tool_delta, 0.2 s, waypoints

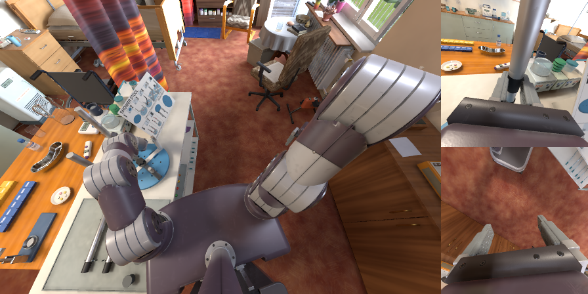R 332 536 299, 0 100 -1, -74 1 67, 94. L -626 722 470, -91 25 32, 33 0 94, 28. Base. Camera 930, 0 87 50, 100 0 0

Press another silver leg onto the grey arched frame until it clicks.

R500500500500500499500 L492500502500500501472 B500500499
